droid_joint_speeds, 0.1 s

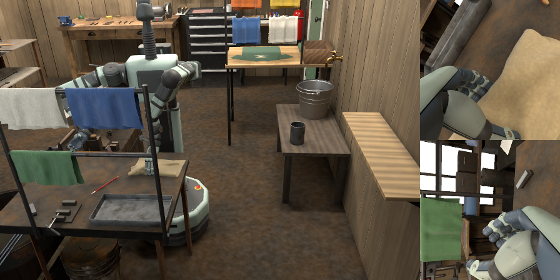R joints 63 71 58 120 -73 30 9, 508 -313 948, 80 39 45, 59 -54 -59, 39, tips 13 14 104, 18 65 105, 3 66 105, -11 66 102. L joints 106 -11 35 108 39 36 13, 434 3 738, -1 1 -100, -98 19 2, 66, tips 13 0 105, 18 -79 105, 3 -79 106, -11 -79 102. Torso joints 693. Base. Camera 1969 364 1724, -88 -3 -47, -1 100 -4

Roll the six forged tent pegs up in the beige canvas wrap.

[0.00, 0.00, 0.00, 0.00, 0.00, 0.00, 0.00, 0.51, 0.000, 0.000, 0.000, 0.000, 0.000, 0.000, 0.000, 0.000, 0.000, 0.000, 0.000, 0.000, -0.05, -0.03, -0.01, -0.05, 0.00, 0.01, 0.00, 0.16, 0.000, 0.000, 0.000, 0.000, 0.000, 0.000, 0.000, 0.000, 0.000, 0.000, 0.000, 0.000, 0.000, 0.000, 0.000, 0.00]
